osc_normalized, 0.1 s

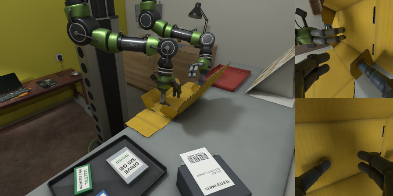R 429 -11 31, 5 39 -92, -4 92 39, 48, tips 0 -32 145, 12 32 146, -12 32 146. L 458 129 82, 14 -92 -36, 24 38 -89, 51, tips 0 35 146, 12 -33 147, -12 -33 147. Base. Camera 794 -556 435, -59 62 -52, 74 68 -3

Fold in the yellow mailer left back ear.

[0.000, 0.000, 0.000, 0.000, 0.000, 0.000, 0.05, 0.000, 0.000, 0.000, 0.000, 0.000, 0.000, 0.000, 0.000, 0.000, 0.041, -0.076, -0.029, 0.024, 0.043, 0.015, 0.20, 0.000, 0.000, 0.000, 0.000, 0.000, 0.000, 0.000, 0.000, 0.000, 0.000, 0.000, 0.000]
